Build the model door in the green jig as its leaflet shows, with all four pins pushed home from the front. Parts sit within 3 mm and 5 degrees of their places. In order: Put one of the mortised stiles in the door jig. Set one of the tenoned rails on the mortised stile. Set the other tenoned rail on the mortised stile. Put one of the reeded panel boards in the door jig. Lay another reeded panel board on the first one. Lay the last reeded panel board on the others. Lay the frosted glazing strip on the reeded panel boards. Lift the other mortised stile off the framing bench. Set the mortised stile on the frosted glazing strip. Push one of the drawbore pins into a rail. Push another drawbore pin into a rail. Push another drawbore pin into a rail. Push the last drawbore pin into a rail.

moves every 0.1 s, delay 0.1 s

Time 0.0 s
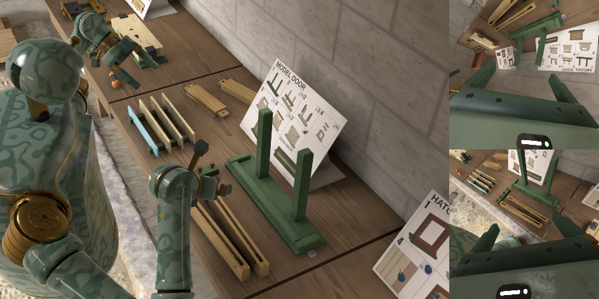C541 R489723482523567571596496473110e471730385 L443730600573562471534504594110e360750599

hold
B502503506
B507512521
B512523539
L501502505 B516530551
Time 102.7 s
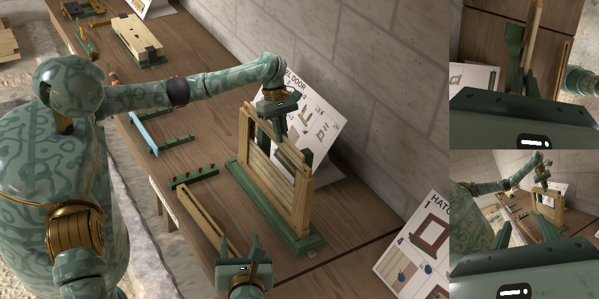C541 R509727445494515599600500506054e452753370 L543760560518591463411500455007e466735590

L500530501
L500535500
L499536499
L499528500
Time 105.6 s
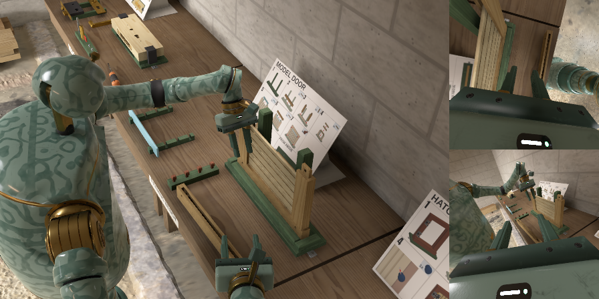C541 R509727445494515599600500506054e452753370 L512765554521589460411500455030e446750609

L456511543485500492500
L456511544484501492500e419515521
L456512545485501493500e423510512
L456513547487500494500e428507504
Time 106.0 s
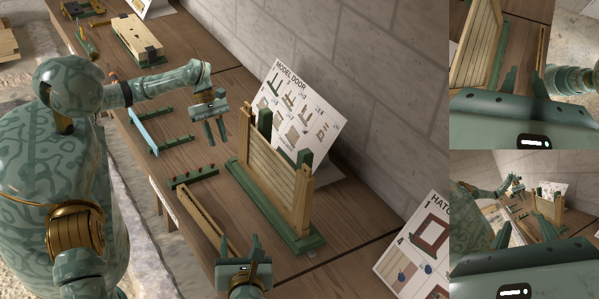C541 R509727445494515599600500506054e452753370 L495770571530576443411500454030e415759620

L457515547490500495500e438505498
L458517547493500496500e448504494
L458519548496500498500e457503492
L457522548
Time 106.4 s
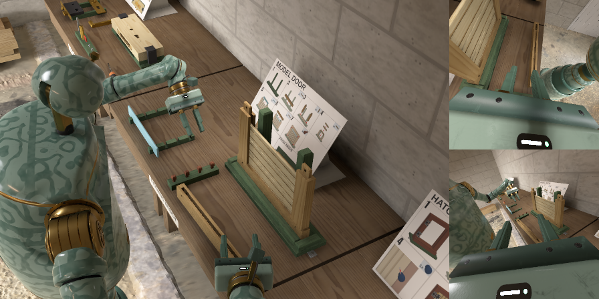C541 R509727445494515599600500506054e452753370 L477776591536564432412500453030e389762620

L457524548502501502500
L457527549506501504500
L458528549508500505500
L458530549510500506500
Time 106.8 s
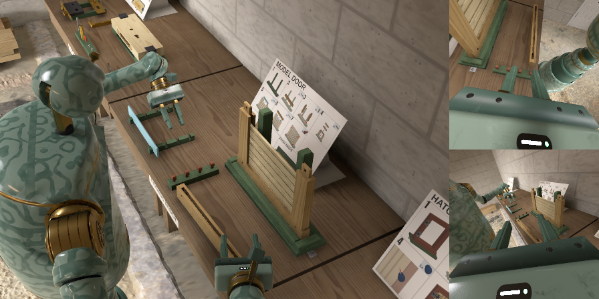C541 R509727445494515599600500506054e452753370 L459785611535565433412500453030e376761618

L458531548511500506500e490499496
L458532548512500507500e493502496
L459533547511500507500
L463531543510500506500
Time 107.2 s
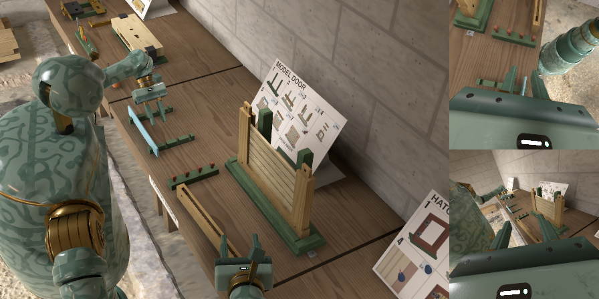C541 R509727445494515599600500506054e452753370 L442798631530577444412500453030e371760616

L470526535508500504500
L480520522505500503500
L489513512
L495507505502500501500
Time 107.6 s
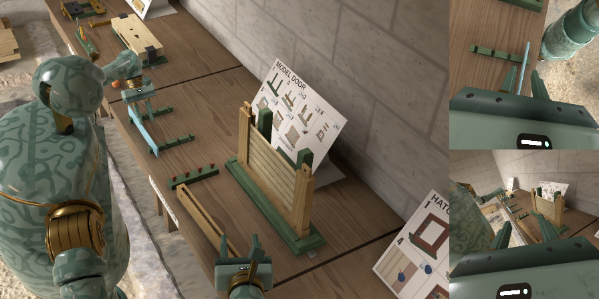C541 R509727445494515599600500506054e452753370 L430809645526584451412499453030e372761616

L498503502
hold
hold
hold
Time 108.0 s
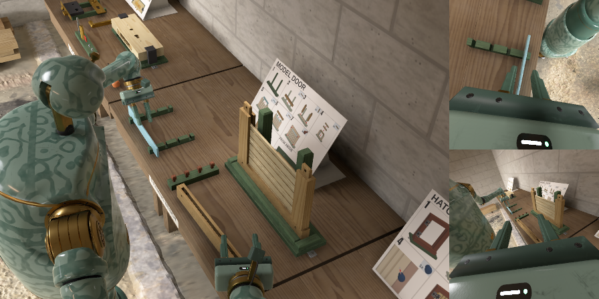C541 R509727445494515599600500506054e452753370 L429811647525585453412499453030e372762615

L499508500
L499516500
L500524500
L500526501500501500500
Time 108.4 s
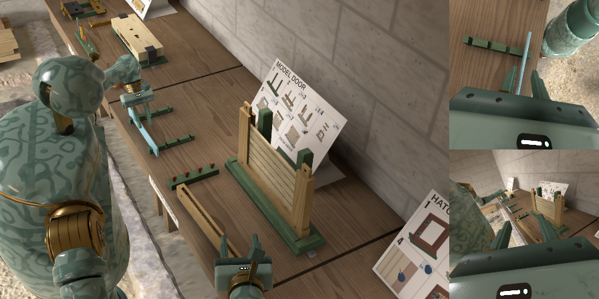C541 R509727445494515599600500506054e452753370 L428815647525585453412499453030e373763615

L500526500e513515493
L500522500
L500517500
L499511500501499500470
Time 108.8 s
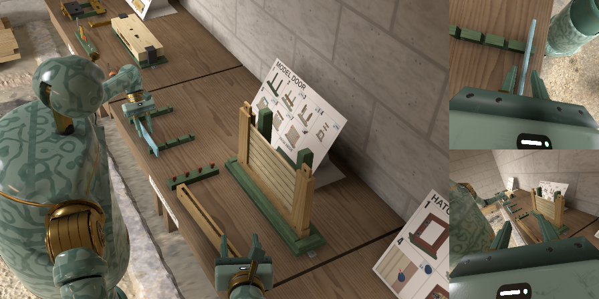C541 R509727445494515599600500506054e452753370 L429826646524584452411499454030e378769612

L499505500
L500501500
hold
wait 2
L500497500
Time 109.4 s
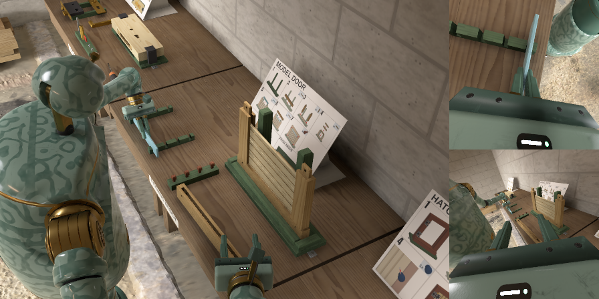C541 R509727445494515599600500506054e452753370 L428828646525585453412499453007e379770612

L500490500
L500482500
L502476498
L507473495
